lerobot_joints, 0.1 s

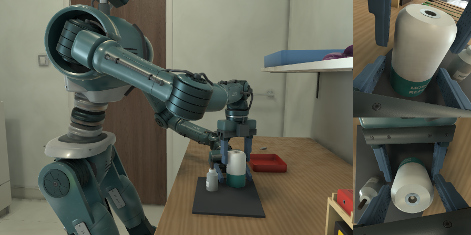R joints 65 19 -80 91 66 -91 133, 446 -34 871, 1 0 -100, 89 46 1, 68. L joints 22 25 -52 85 -81 32 -74, 445 -35 811, 26 -91 -34, -96 -28 0, 80. Torso joints 429. Base. Camera 376 -945 1129, -12 98 -14, 99 12 0
{"right_j1.pos": 65.0, "right_j2.pos": 18.7, "right_j3.pos": -80.3, "right_j4.pos": 90.5, "right_j5.pos": 66.2, "right_j6.pos": -91.1, "right_j7.pos": 132.5, "right_grip.pos": 61, "left_j1.pos": 22.1, "left_j2.pos": 25.1, "left_j3.pos": -52.1, "left_j4.pos": 85.2, "left_j5.pos": -80.5, "left_j6.pos": 31.8, "left_j7.pos": -74.3, "left_grip.pos": 73, "t1.pos": 429.2, "forward.pos": 0.0, "left.pos": 0.0, "turn_left.pos": 0.0}

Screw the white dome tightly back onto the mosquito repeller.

{"right_j1.pos": 65.0, "right_j2.pos": 18.7, "right_j3.pos": -80.3, "right_j4.pos": 90.6, "right_j5.pos": 66.2, "right_j6.pos": -91.1, "right_j7.pos": 132.6, "right_grip.pos": 78, "left_j1.pos": 22.0, "left_j2.pos": 25.2, "left_j3.pos": -52.1, "left_j4.pos": 85.2, "left_j5.pos": -80.6, "left_j6.pos": 31.6, "left_j7.pos": -74.2, "left_grip.pos": 73, "t1.pos": 429.3, "forward.pos": 0.0, "left.pos": 0.1, "turn_left.pos": 0.0}
